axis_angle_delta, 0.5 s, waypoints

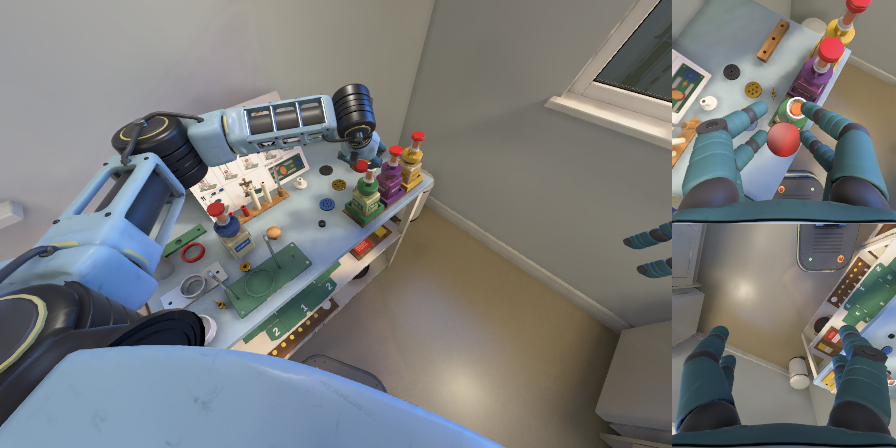R 343 -336 413, 0 0 -100, 0 100 0, 112, tips 19 -66 131, 19 66 131, -19 66 131, -19 -66 131. L 613 108 254, 58 -1 -82, -1 -100 0, 33, tips 19 25 131, 19 -24 131, -19 -26 131, -19 26 131. Base. Head 18 54. Camera 123 22 632, 56 18 -81, 31 -95 0

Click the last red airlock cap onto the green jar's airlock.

right position: 0.0 0.0 0.0; rotation: -0.99 0.16 -0.01 0.1; thumb: 0.0 0.0 0.0; index: 0.0 0.0 0.0; middle: 0.0 0.0 0.0; ring: 0.0 0.0 0.0
left position: 0.0 0.2 -0.1; gripper: 3.3; thumb: 0.0 0.0 0.0; index: 0.0 -0.1 0.0; middle: 0.0 1.4 -0.4; ring: 0.0 -1.4 -0.4
base: 0.0 0.0 0.0
